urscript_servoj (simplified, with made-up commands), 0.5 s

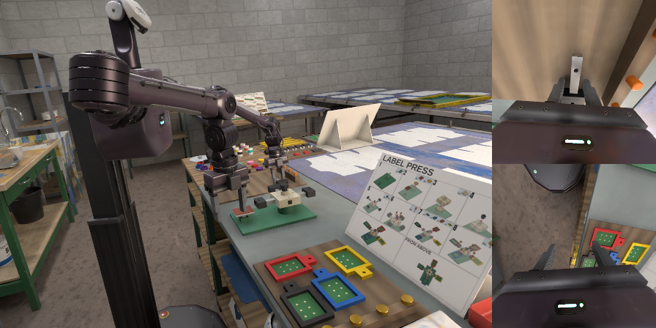R joints 127 70 -136 130 -74 2 -159, 353 -289 211, 0 0 -100, 82 57 0, 70. L joints 77 48 -115 56 -50 19 34, 543 414 23, 6 -16 -99, 94 34 0, 36. Torso joints 813. Base. Camera 429 -1051 575, -3 96 -29, 100 0 -9
right: servoj([2.2161, 1.2152, -2.3698, 2.2708, -1.2944, 0.0411, -2.7791])
right: rq_move(93)
left: servoj([1.3459, 0.8464, -2.0130, 0.9755, -0.8689, 0.3401, 0.5952])
left: rq_move(171)
set_torso([0.813])
set_base([0.000, 0.000, 0.0000])

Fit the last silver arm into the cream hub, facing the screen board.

right: servoj([2.2157, 1.2146, -2.3698, 2.2700, -1.2940, 0.0413, -2.7792])
left: servoj([1.3479, 0.8454, -2.0135, 0.9733, -0.8722, 0.3426, 0.5939])
left: rq_move(238)
set_base([0.000, 0.000, 0.0001])
